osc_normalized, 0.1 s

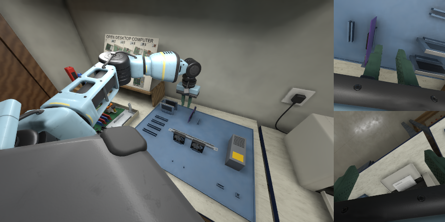R 331 -374 401, 0 0 -100, 0 100 0, 110. L 590 369 119, -1 -1 -100, -34 94 0, 24. Base. Head 49 41. Camera 179 63 511, 49 57 -66, 75 -66 0

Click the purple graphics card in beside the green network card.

[0.000, 0.000, 0.000, 0.000, 0.000, 0.000, -1.00, 0.063, -0.062, -0.034, 0.002, 0.006, -0.010, 0.56, 0.000, 0.000, 0.000, 0.000, 0.000]
